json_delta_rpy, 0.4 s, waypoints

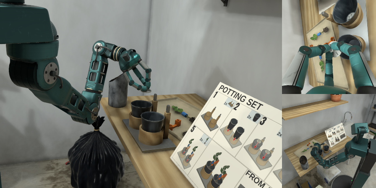R 504 -35 1062, 22 -68 -70, -21 67 -72, 5, tips 0 -6 149, 12 7 151, -11 7 151. Base. Camera -228 -717 1367, 68 66 -32, 71 -70 7

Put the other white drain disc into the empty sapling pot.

{"arm": {"position": {"x": -9.9, "y": -3.0, "z": -24.0}, "rotation": {"roll": -0.7, "pitch": 0.2, "yaw": -2.5}, "grip": 0.00, "thumb": {"thumb_x": 0.0, "thumb_y": 0.0, "thumb_z": -1.0}, "index": {"index_x": -11.0, "index_y": -6.4, "index_z": -6.3}, "middle": {"middle_x": 12.0, "middle_y": -6.0, "middle_z": -6.0}}}
